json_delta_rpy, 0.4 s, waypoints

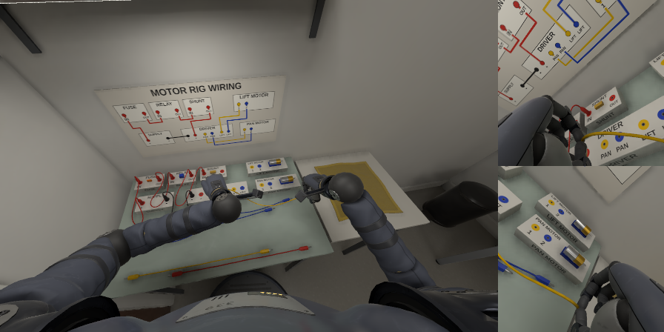R 411 -233 127, -8 -10 -99, 98 15 -10, 0, tips 18 39 107, 19 51 108, 6 45 62, -10 43 56, -22 42 51. L 450 103 125, 22 22 -95, -92 -29 -28, 0, tips 18 -40 105, 19 -53 107, 7 -45 63, -10 -43 56, -22 -41 51. Base. Camera 126 -3 676, 62 -2 -78, -4 -100 0

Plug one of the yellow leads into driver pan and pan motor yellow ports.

{"right": {"position": {"x": 19.5, "y": 114.9, "z": 10.3}, "rotation": {"roll": 24.2, "pitch": 2.4, "yaw": 7.1}, "thumb": {"thumb_x": 2.0, "thumb_y": 16.9, "thumb_z": -11.0}, "index": {"index_x": 2.9, "index_y": -14.3, "index_z": -10.5}, "middle": {"middle_x": -0.1, "middle_y": -0.2, "middle_z": 0.7}, "ring": {"ring_x": -0.1, "ring_y": 0.2, "ring_z": -0.2}, "little": {"little_x": 0.4, "little_y": 0.0, "little_z": 0.3}}, "left": {"position": {"x": 2.1, "y": 37.3, "z": 10.9}, "rotation": {"roll": -22.7, "pitch": -5.5, "yaw": 17.9}, "thumb": {"thumb_x": 0.9, "thumb_y": -5.8, "thumb_z": -3.1}, "index": {"index_x": 1.6, "index_y": 6.0, "index_z": -3.9}, "middle": {"middle_x": 0.0, "middle_y": -0.2, "middle_z": 0.7}, "ring": {"ring_x": -0.1, "ring_y": -0.1, "ring_z": -0.4}, "little": {"little_x": 0.2, "little_y": 0.1, "little_z": 0.6}}}
